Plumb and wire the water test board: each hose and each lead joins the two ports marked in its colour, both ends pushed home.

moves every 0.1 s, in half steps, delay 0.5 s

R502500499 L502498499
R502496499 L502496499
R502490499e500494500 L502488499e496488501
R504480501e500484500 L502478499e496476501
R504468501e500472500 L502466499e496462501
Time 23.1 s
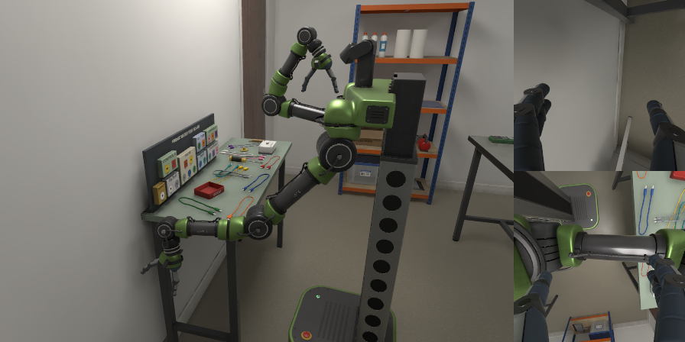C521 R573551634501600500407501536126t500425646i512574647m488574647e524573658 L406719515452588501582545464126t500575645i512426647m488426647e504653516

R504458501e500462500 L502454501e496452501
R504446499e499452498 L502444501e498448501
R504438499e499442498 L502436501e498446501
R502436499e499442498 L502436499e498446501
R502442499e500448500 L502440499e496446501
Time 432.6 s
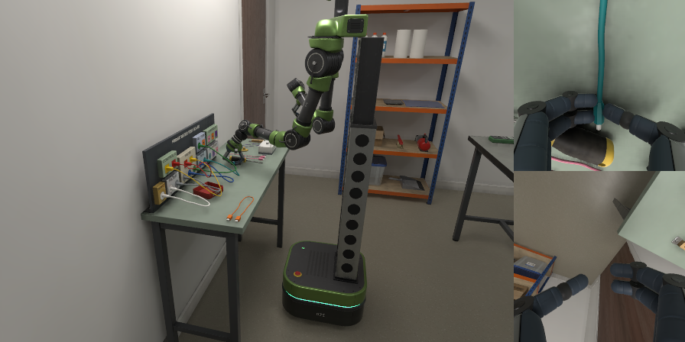C521 R578621810498596529404507471026t500478630i512521631m488521631e600616728 L469669702496600504401496489006t500512627i512489629m488489630e551611641

hold
hold
hold
hold
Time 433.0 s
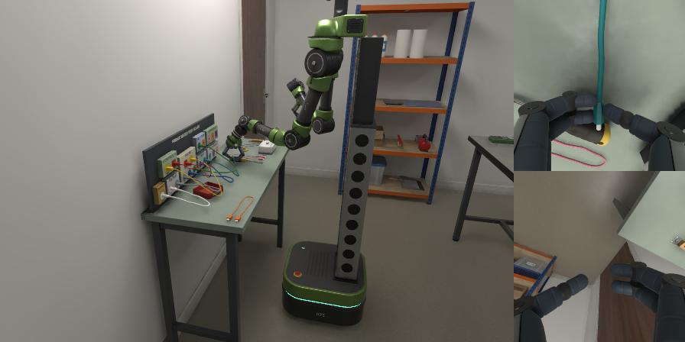C521 R577620810498596529404507471026t500478630i512521631m488521631e600616728 L469659702495600504401496490006t500512627i512489630m488488630e551611641

L498474494
L495448491500494500500
L486430481500472500500
L482428474501446498500
L476434468501426498500
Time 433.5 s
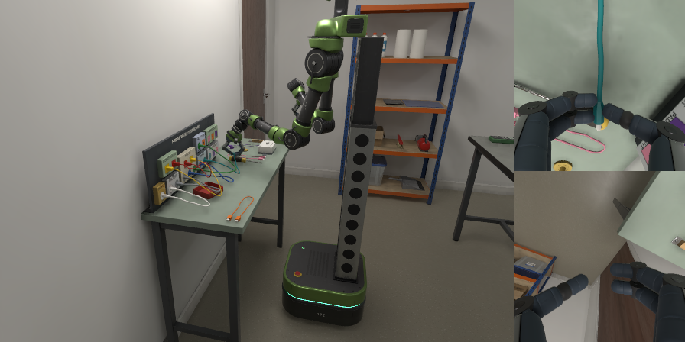C521 R578620810498596529404507471026t500478630i512521631m488521631e600616728 L469654702496600504401496490006t500512627i512489630m488488630e551611642

L473446466502418499500
L467470466502414499500
L462492470502414499500
L457518475502414499500
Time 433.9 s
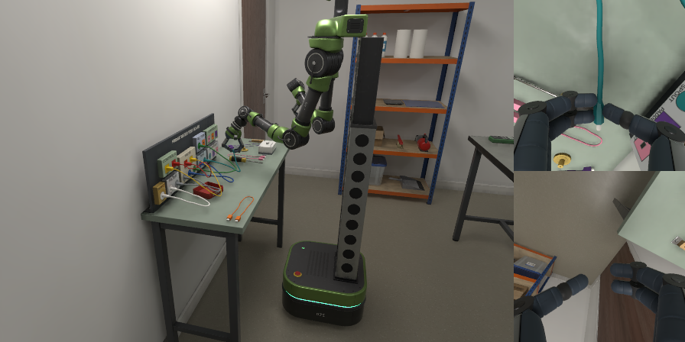C521 R578620810498596529404507471026t500478630i512521631m488521631e600616728 L468648700496600504401496485006t500512627i512489630m488488630e549610643

L454538480502416499500
L447562484502432499500
L440576489500450500500
L442568494500472500500
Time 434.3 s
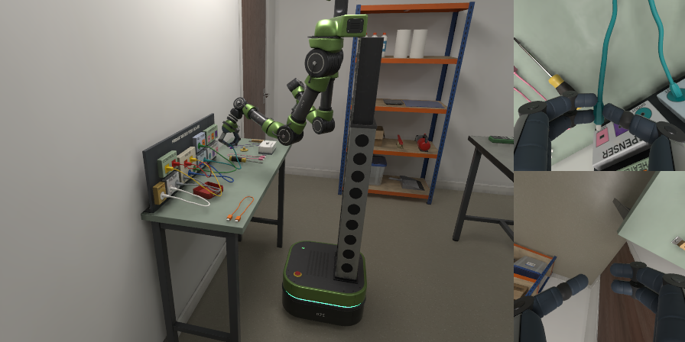C521 R577621810498596529404507471026t500478630i512521631m488521631e600616728 L462638694495600503422498437006t500512627i512489630m488488630e540606649

L450546500
L470524503
hold
hold
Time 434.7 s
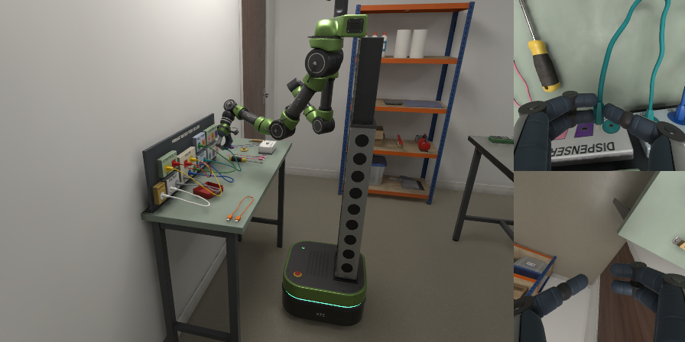C521 R578620810498596529404507471026t500478630i512521631m488521631e600616728 L455644692494600502455499411006t500512627i512489630m488488630e533601653

hold
hold
hold
L498498499501500502500
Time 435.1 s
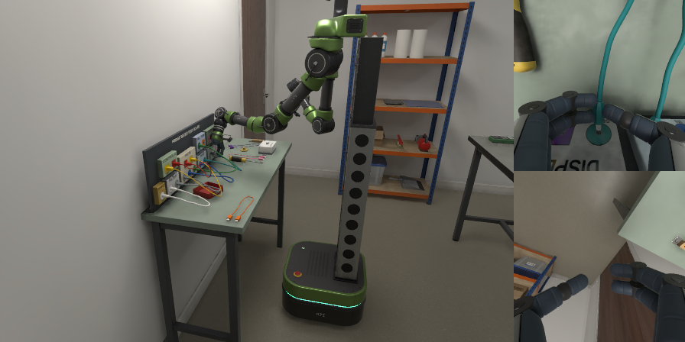C521 R577621810498596529405507471026t500478630i512521631m488521631e600616728 L446654692495600501467499406006t500512627i512489630m488488630e524594656

L496498499
L491498498502500501500
L491498498
L492498500
L490498501
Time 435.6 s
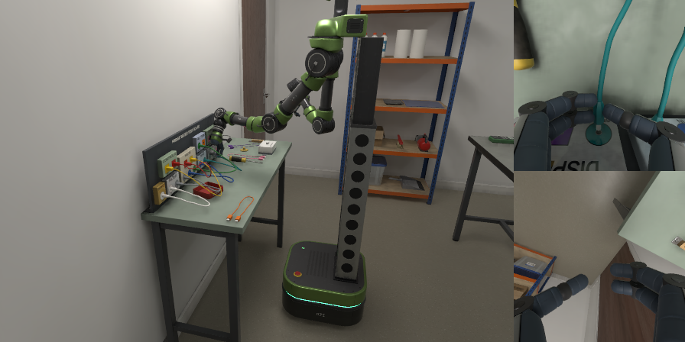C521 R578620810498596529404507471026t500478630i512521631m488521631e600616728 L445654692494600501466499406006t500512627i512489630m488488630e524594656

L488498502
L486496502
L488496502
L490496501501500502500
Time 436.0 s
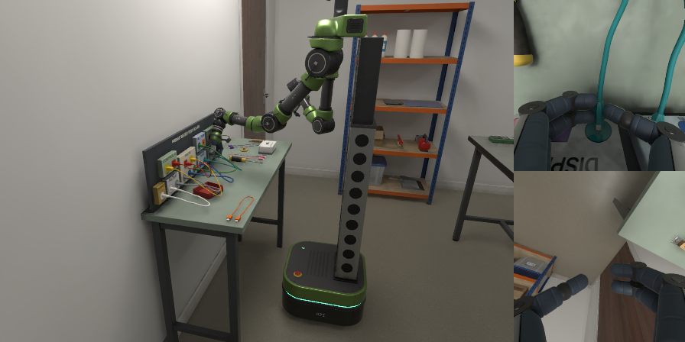C521 R578621810498596529404507471026t500478630i512521631m488521631e600616728 L444654692493600502467500406006t500512627i512489630m488488630e523594656

hold
hold
L484496503502500506500t500484490i500513493m500515492
L477492507503500511500t500481485i500516490m500518489
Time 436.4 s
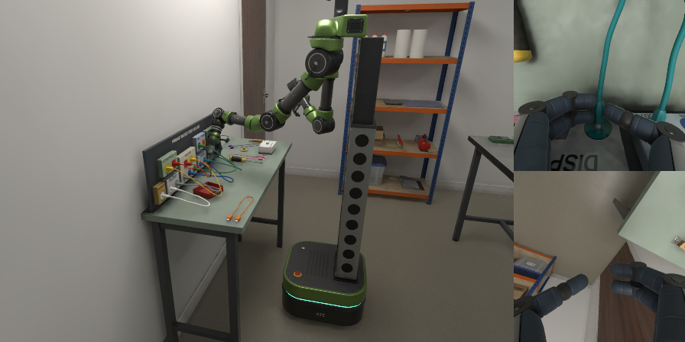C521 R578620810498596529404507471026t500478630i512521631m488521631e600616728 L443654692494600502466500406006t500512627i512489630m488488630e522592657

L471490509503500511500t500481485
L467490510503500510500i500517490
L467490510
L475492507m500519488
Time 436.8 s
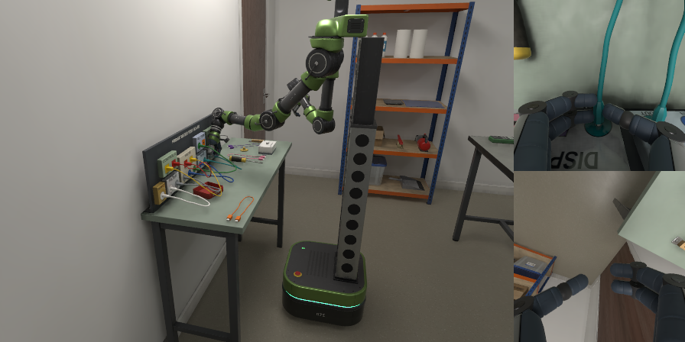C521 R578621810498596529404507471026t500478630i512521631m488521631e600616728 L442654693493600502466500406006t500512627i512489630m488488630e521592658

L489494503
L500496500
L506496498
L508496498
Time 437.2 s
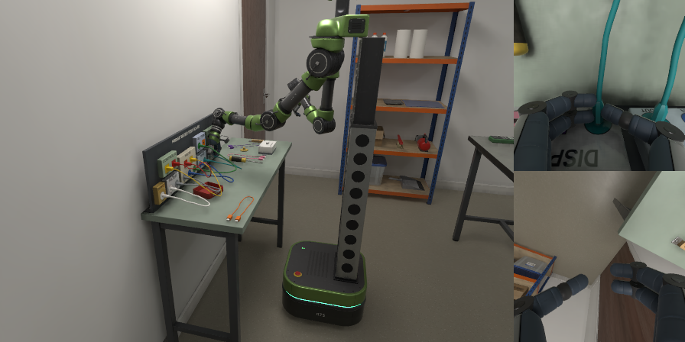C521 R578620810498596529404507471026t500478630i512521631m488521631e600616728 L440654693489599503466499406005t500510626i512489629m488488631e521592658

L502496499
L498496501
L496496501
hold
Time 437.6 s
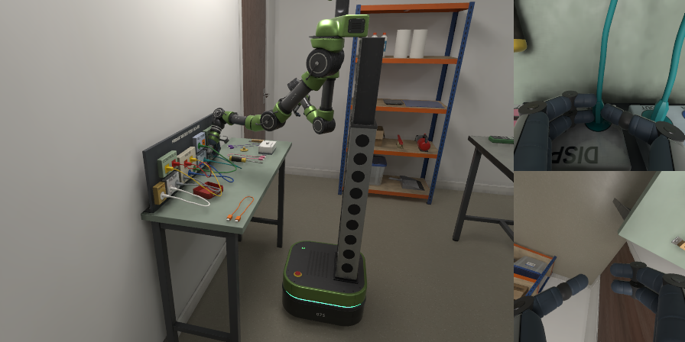C521 R578620810498596529404507471026t500478630i512521631m488521631e600616728 L440654693487599503466499406005t500510626i512489629m488488631e523593657

hold
hold
L498498499t500482487m500518488
L499498498t500488492i500511494m500512492
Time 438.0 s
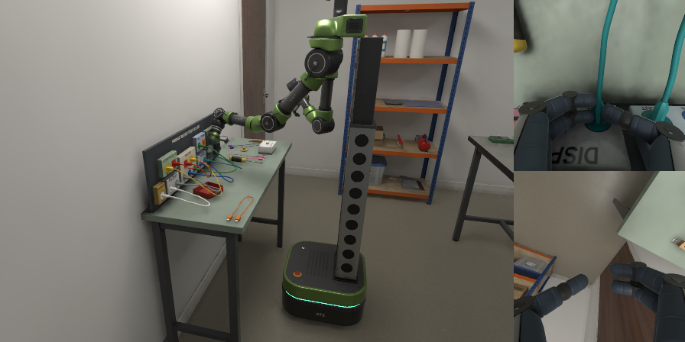C521 R577620810498596529404507471026t500478630i512521631m488521631e600616728 L440654693488599503466499406005t500510626i512489629m488488631e523593657

Lt500501500i500499499m500500497
Lt500510503i500491501m500492499
L499496498t500512504i500490502m500491500
L503492497t500511503i500491502m500491501
L511474497t500505501i500496501m500493501
L522456498500498500500t500501500i500499500
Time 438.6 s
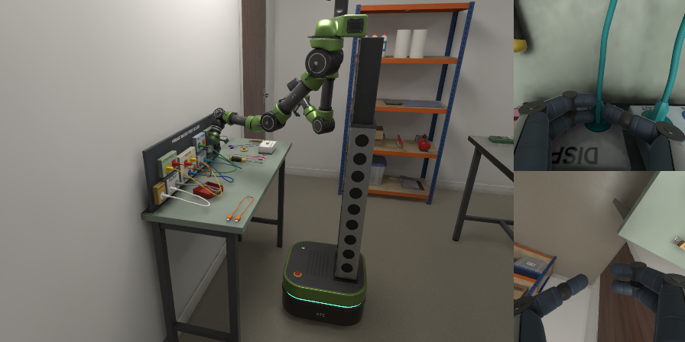C521 R578620810498596529404507471026t500478630i512521631m488521631e600616728 L440654693488599503466499406005t500510626i512489629m488488631e523593657

L542446500501480502500t500499500m500500499
L557448504504462505500m500502500
L565458508516456518500
L567470507528460531500m500502500
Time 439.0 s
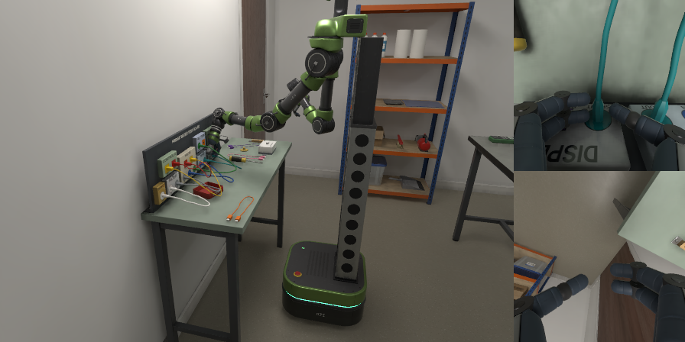C521 R577621810498596529404507471026t500478630i512521631m488521631e600616728 L440653693487599503466499406027t500523630i512479631m488479631e523594657

L566480503541460538500
L561486501551456537500
L554490500555450531500
L549494502559444522500
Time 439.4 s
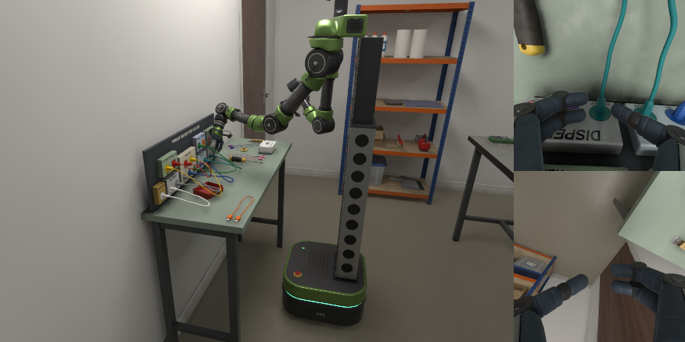C521 R578620810498596529404507471026t500478630i512521631m488521631e600616728 L447645694484599503479500402027t500522630i512479631m488478630e529598655

L540496502558442512500
L536496502557440504500
L534496502555438496500
L532498501553436490500
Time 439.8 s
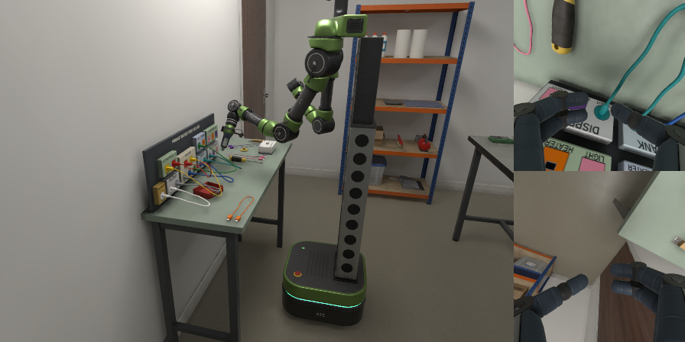C521 R578620810498596529404507471026t500478630i512521631m488521631e600616728 L457641695461590520502522402026t500522630i512479631m488479631e544608645

L530498502552436484500
L528498502550436479500
L526498503546436474500
L526498503543434468500
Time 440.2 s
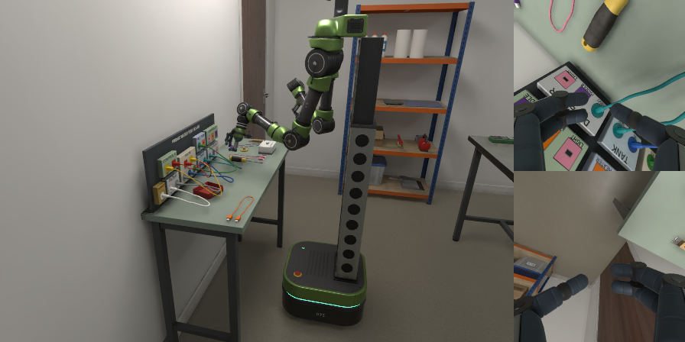C521 R578620810498596529404507471026t500478630i512521631m488521631e600616728 L463640696446579531527551418026t500522630i512479631m488479630e551612639

L524498503539434463500
L526498503536436460500
L526498503532436455500
L526496503527438452500
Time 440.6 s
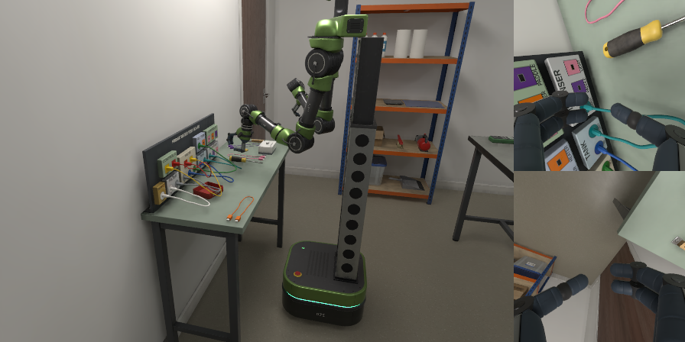C521 R578620810498596529404507471026t500478630i512521631m488521631e600616728 L468640697440573533557568453026t500522630i512479631m488479630e555613635

L526496503522438449500
L528496504517440447500
L533498505512440442500
L535498506505442440500
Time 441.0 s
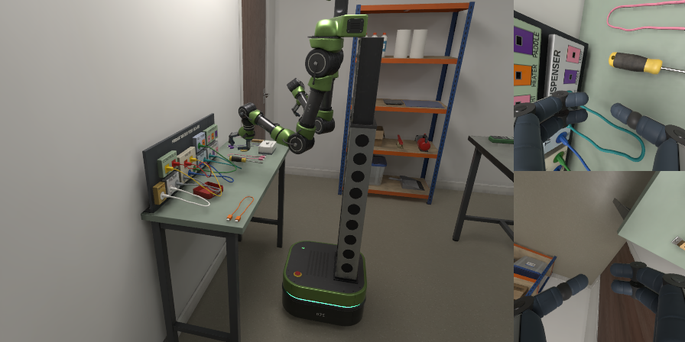C521 R578620810498596529404507471026t500478630i512521631m488521631e600616728 L472640698443577528580560497026t500522630i512479631m488479630e555614634

L540498509497444440500
L547498509489446443500
L553498511478446448500
L560498513471448452500
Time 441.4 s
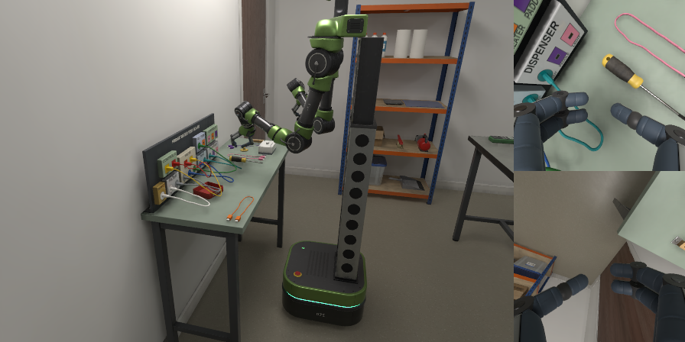C521 R578620810498596529404507471026t500478630i512521631m488521631e600616728 L477640699461590520587528540026t500522630i512479631m488479630e551612635

L567500513475444464500
L570500510483440478500
L565500508491444490500
L554500507497456497500
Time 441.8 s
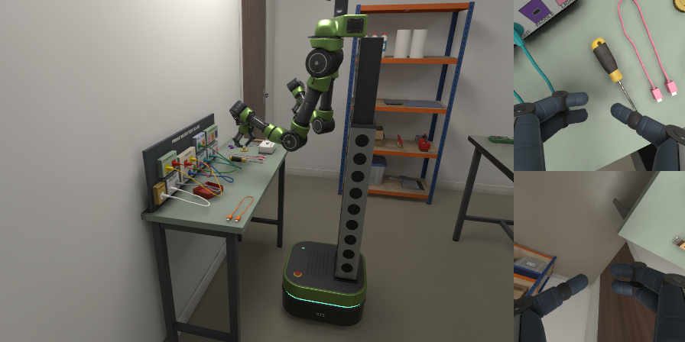C521 R577620810498596529404507471026t500478630i512521631m488521631e600616728 L485640700490599509574501568026t500522630i512479631m488479630e546611638

L534500502499472498500
hold
hold
hold
